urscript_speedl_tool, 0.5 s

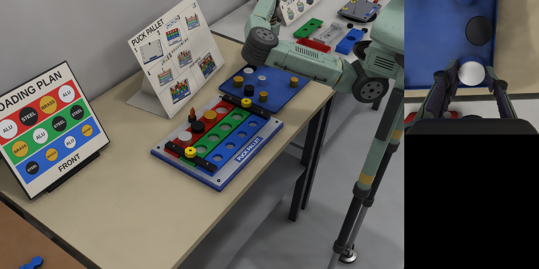R 261 942 1559, 0 100 0, -77 0 64, 44. Base. Camera 985, 1 66 75, 100 -1 0

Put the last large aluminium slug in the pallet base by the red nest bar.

speedl(in_tool([0.130, -0.029, -0.107, 0.00, 0.00, 0.00]), a=5)
rq_move(181)
set_base([0.000, 0.000, 0.000])
